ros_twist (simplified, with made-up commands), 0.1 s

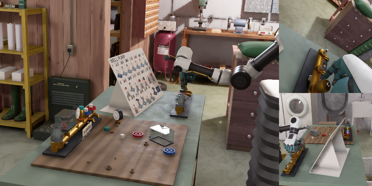R 489 -467 969, 0 1 -100, -21 -98 -1, 24, tips 15 20 124, 15 74 125, 6 43 70, -10 41 60, -22 40 55. Base. Camera 384 1463 1482, 17 -94 -28, -98 -19 4

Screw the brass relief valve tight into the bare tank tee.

twist: {linear: {x: 0.000, y: 0.000, z: 0.000}, angular: {x: -0.01, y: 0.01, z: 2.07}}
gripper: {position: 0.023}
thumb: {thumb_x: 0.000, thumb_y: 0.000, thumb_z: 0.000}
index: {index_x: 0.000, index_y: 0.000, index_z: 0.000}
middle: {middle_x: 0.005, middle_y: -0.005, middle_z: -0.013}
ring: {ring_x: 0.000, ring_y: 0.000, ring_z: 0.000}
little: {little_x: 0.000, little_y: 0.000, little_z: 0.000}
cmd_vel: {linear: {x: 0.000, y: 0.000}, angular: {z: 0.00}}
